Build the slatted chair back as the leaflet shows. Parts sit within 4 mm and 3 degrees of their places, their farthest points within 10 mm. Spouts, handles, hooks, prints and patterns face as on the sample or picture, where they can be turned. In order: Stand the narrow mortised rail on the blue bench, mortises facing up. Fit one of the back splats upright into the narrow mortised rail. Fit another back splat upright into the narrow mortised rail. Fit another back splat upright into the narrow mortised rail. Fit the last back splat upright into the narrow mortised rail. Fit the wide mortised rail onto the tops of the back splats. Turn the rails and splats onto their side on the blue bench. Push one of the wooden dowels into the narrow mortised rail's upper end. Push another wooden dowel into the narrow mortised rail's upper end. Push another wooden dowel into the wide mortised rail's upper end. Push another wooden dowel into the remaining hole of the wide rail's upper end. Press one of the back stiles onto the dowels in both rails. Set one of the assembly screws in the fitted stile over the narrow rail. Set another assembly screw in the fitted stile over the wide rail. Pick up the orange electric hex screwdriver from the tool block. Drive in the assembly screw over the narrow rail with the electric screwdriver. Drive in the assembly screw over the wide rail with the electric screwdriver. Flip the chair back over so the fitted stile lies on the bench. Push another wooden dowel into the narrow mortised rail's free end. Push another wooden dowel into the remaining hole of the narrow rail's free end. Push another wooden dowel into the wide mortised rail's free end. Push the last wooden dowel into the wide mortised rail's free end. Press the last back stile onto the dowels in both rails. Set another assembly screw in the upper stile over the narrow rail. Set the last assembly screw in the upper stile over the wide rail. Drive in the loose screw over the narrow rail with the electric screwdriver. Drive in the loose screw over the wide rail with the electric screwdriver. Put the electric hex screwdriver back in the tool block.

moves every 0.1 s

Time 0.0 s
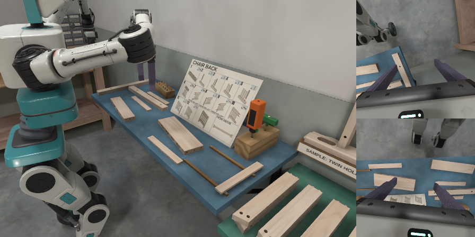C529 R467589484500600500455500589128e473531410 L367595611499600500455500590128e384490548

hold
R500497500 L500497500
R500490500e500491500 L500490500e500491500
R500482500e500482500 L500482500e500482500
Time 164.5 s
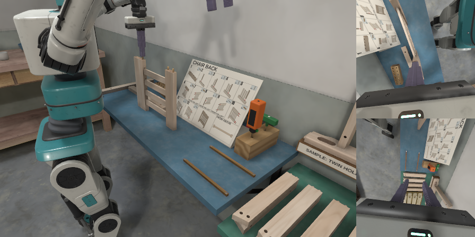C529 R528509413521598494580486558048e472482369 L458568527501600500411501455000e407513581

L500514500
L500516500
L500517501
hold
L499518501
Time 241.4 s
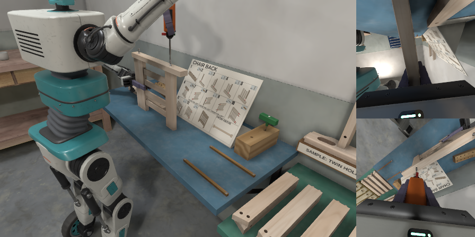C529 R495534480524597499506499600042e507489414 L462606521561500421579500561020e360564570

R501509500
hold
hold
hold
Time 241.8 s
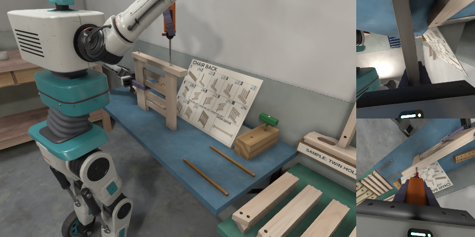C529 R495535480525597499506500600042e507488413 L462606521561500421579500561020e360564570

hold
hold
R499508500
R499510500
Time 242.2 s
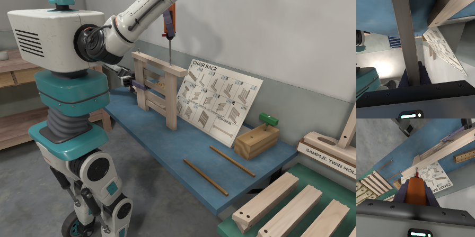C529 R495536480525597499505500600042e507488413 L462606521561500421579500561020e360564570

hold
R500509501
R500509501
R500509501
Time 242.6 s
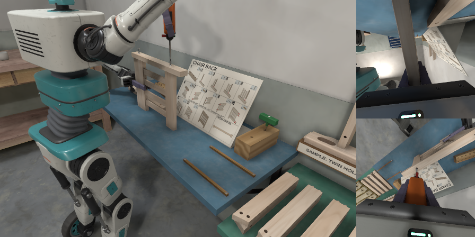C529 R495536480525597499505500600042e507488413 L462606521561500421579500561020e360564570

hold
R500509501
hold
hold
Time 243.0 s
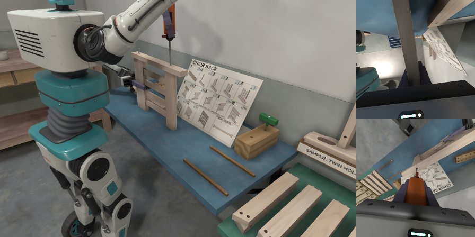C529 R495537480525597499505500600042e507488414 L462606521561500421579500561020e360564570

R500508501
R500508501
hold
hold
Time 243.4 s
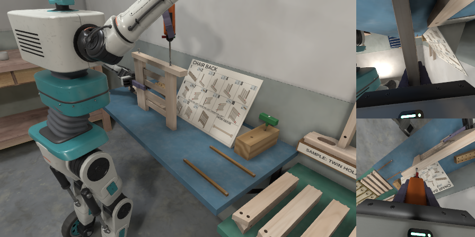C529 R495537480525597499505500600042e507488414 L462606521561500421579500561020e360564570

R500507501
R500507501
hold
R500506500
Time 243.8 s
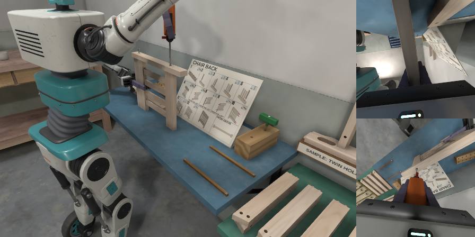C529 R495538480525597499504500600042e507489414 L462606521561500421579500561020e360564570

R500506500
hold
R500506501
hold
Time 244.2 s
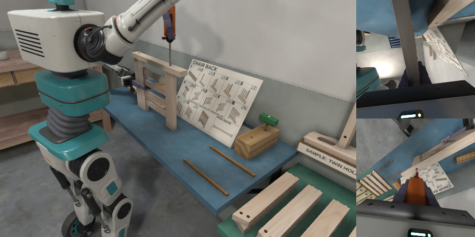C529 R495538480525597499504500600042e508489413 L462606521561500421579500561020e360564570

hold
hold
R500505500
hold
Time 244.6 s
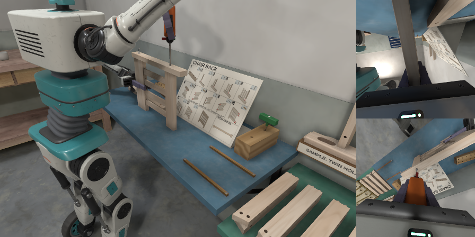C529 R495539480524597499504500600042e508489413 L462606521561500420580500561020e360564570

hold
hold
R500504501
hold
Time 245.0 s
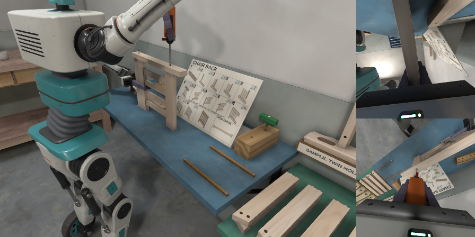C529 R495539480524597499503500600042e508489413 L462606521560500420580500560020e360564570

hold
R500503500
hold
hold
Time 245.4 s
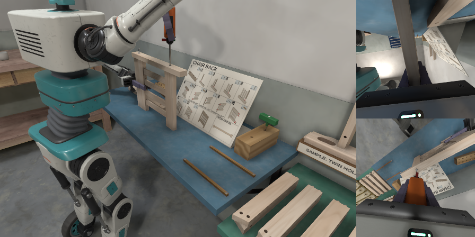C529 R495540480524597499503500600042e508490413 L462606521560500420580499560020e360564570

R500502501
hold
R501502500
R501502500
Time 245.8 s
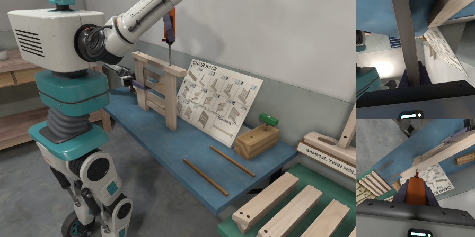C529 R495540480524597499503500600042e508490413 L462606521560500420580500560020e360564570

hold
hold
R500502501
hold
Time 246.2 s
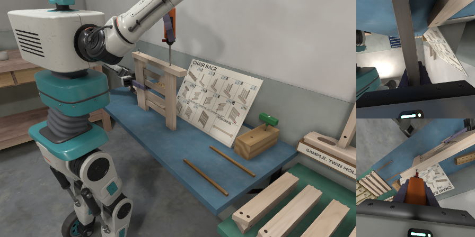C529 R495541480524597499503500600042e508490413 L462606521560500420580500560020e360564570

R500502500
hold
hold
R500503501
hold
